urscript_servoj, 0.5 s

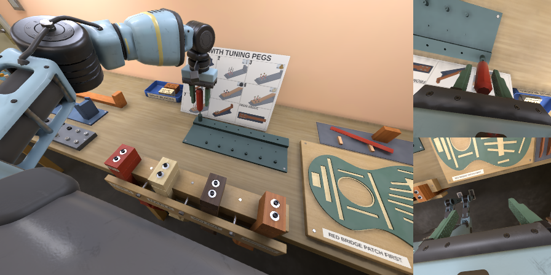R joints 39 114 23 126 132 -102 43, 291 -365 302, 0 0 -100, 0 -100 0, 110. L joints 131 24 -110 61 109 -86 34, 637 216 114, -3 0 -100, 0 100 0, 44. Torso joints 404. Base. Head 20 48. Camera 189 27 447, 63 23 -74, 34 -94 0
servoj([0.6883, 1.9935, 0.4096, 2.1965, 2.2954, -1.7850, 0.7498]) # right
rq_move(0) # right
servoj([2.2902, 0.4228, -1.9200, 1.0679, 1.9036, -1.4966, 0.5847]) # left
rq_move(152) # left
set_torso([0.404])
set_base([0.000, 0.000, 0.0000])
set_head([0.3497, 0.8393])

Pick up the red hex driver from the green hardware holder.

servoj([0.6866, 1.9935, 0.4090, 2.1971, 2.2944, -1.7837, 0.7499]) # right
servoj([2.2694, 0.4265, -1.9264, 1.0784, 1.8930, -1.4705, 0.5917]) # left
set_base([0.000, 0.000, -0.0002])
set_head([0.3486, 0.8389])
